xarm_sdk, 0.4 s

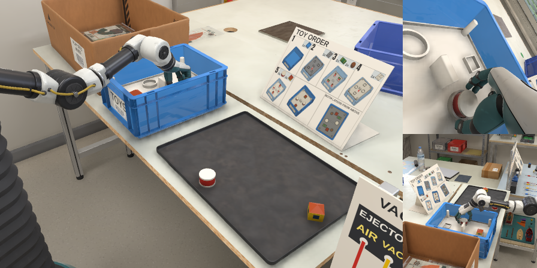R 700 -280 99, 4 -15 -99, 99 17 1, 59, tips 15 9 125, 24 84 126, 6 84 125, -10 41 62, -21 40 57. Base. Camera -231 -1023 746, 67 46 -58, 56 -83 -1
arm.set_servo_cartesian([700.1, -280.4, 98.7, 179.3, 8.6, 99.8])
arm.set_gripper_position(525)
arm.move_thumb(15.5, 9.3, 124.5)
arm.move_index(23.9, 83.5, 125.6)
arm.move_middle(6.3, 83.5, 125.3)
arm.move_ring(-9.9, 41.1, 62.5)
arm.move_little(-21.5, 39.6, 56.7)
base.move(0.0, 0.0, 0.0)

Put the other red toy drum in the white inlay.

arm.set_servo_cartesian([700.2, -280.1, 121.0, 179.4, 8.3, 99.8])
arm.set_gripper_position(526)
arm.move_thumb(15.6, 9.4, 124.6)
arm.move_index(23.9, 84.5, 125.5)
arm.move_middle(5.9, 84.5, 125.3)
arm.move_ring(-9.9, 41.0, 64.3)
arm.move_little(-21.5, 39.2, 58.6)
base.move(0.1, 0.0, 0.0)
